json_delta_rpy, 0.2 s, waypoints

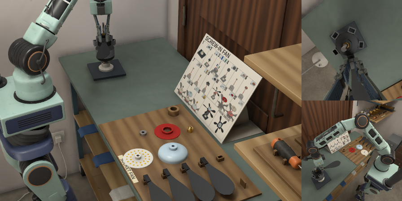R 464 363 211, 1 -1 -100, 90 -43 1, 15. Base. Camera -299 -1432 1122, 41 73 -54, 87 -49 -1

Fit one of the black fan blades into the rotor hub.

{"arm": {"position": {"x": -0.1, "y": 0.0, "z": -5.4}, "rotation": {"roll": 0.0, "pitch": 0.0, "yaw": 0.9}, "grip": 0.00}, "base": {"forward": -0.1, "left": 0.2, "turn_left": 0.0}}
